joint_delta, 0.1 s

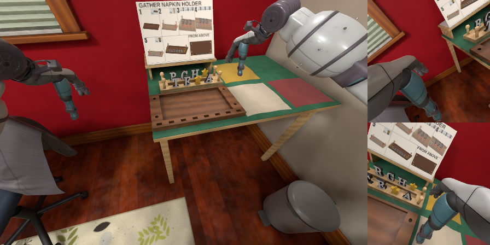R joints 100 61 -47 96 64 -75 33, 842 -417 152, 0 10 -99, 100 -6 0, 119, tips 21 -14 152, 30 130 154, 6 130 155. L joints 82 49 -27 120 48 -98 40, 731 279 135, 0 0 -100, -100 0 0, 119, tips 22 14 152, 30 -130 154, 6 -130 154. Torso joints 272. Base. Camera 257 -18 459, 65 -15 -75, -23 -97 0

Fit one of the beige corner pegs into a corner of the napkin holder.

R538474464475489496485500t500500500i500500500m500500500 L500500501500501500500500 B500500500
